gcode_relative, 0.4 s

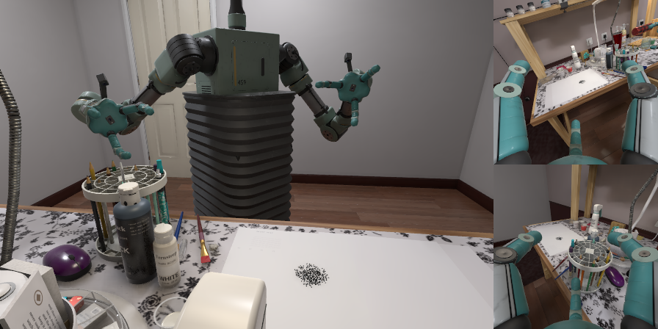R 264 -477 203, 99 12 -9, 7 -89 -45, 109, tips 0 -65 147, 53 31 147, -53 31 147. L 460 51 257, 45 -89 -7, -85 -46 25, 142, tips 0 82 147, 71 -41 147, -71 -41 147. Camera 878 -599 302, -76 56 -32, 60 80 -2

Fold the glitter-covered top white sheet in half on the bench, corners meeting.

T1 G91 G1 X46.0 Y65.9 Z-18.8 A-1.8 B2.6 C15.2 S79.3
T1 M100 (thumb) 0.0 10.5 -0.2
T1 M100 (index) -12.7 -7.6 -0.2
T1 M100 (middle) 12.7 -7.6 -0.2
